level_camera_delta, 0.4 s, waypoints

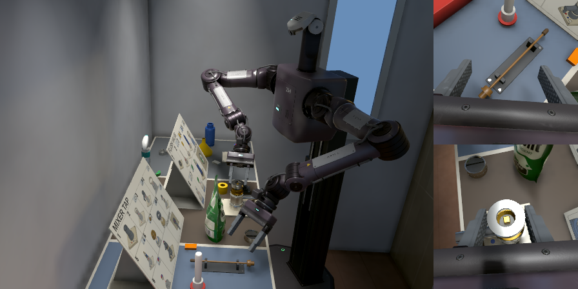R 118 731 1266, -10 69 -71, -99 0 14, 50. L 112 751 935, -56 70 -44, -62 0 79, 90. Base. Camera 860, 2 41 91, 100 -4 0

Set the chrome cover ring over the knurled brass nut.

R499504501500500500495 L500500500 B500500500
